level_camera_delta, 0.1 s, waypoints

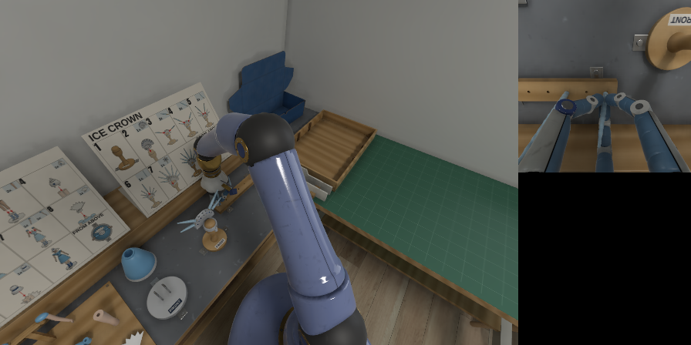R -150 673 496, 1 100 0, -93 1 -36, 4, tips 0 -10 146, 8 5 147, -9 5 147. Base. Camera 726, 0 73 69, 100 0 0

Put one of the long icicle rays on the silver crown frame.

R499499500500500500496t500503499i495497497m505497497
